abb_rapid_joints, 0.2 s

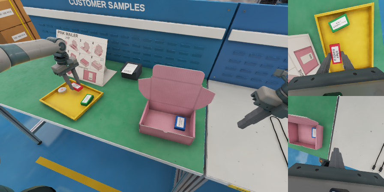R joints 108 62 -111 121 -77 69 -122, 509 -275 161, 1 26 -97, -5 -97 -26, 0. L joints 91 59 -106 64 97 -76 -101, 655 594 55, 0 0 -100, -96 28 0, 41. Torso joints 684. Base. Head 14 45. Camera 135 21 612, 68 17 -71, 24 -97 0
T_ROB_R: MoveAbsJ [107.9,62.0,-110.6,120.6,-77.4,68.9,-122.5], vmax, fine, tool0;
T_ROB_R: g_MoveTo 0.0;
T_ROB_L: MoveAbsJ [90.8,58.6,-106.4,64.4,97.2,-75.7,-101.2], vmax, fine, tool0;
T_ROB_L: g_MoveTo 40.8;
Set_torso [684.4];
Set_base [0.0,0.0,0.0];
Set_head [14.1,45.1];

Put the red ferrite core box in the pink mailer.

T_ROB_L: MoveAbsJ [95.5,61.5,-106.8,73.4,95.9,-79.0,-90.8], vmax, fine, tool0;
T_ROB_L: g_MoveTo 39.5;
Set_base [0.0,-0.1,0.0];
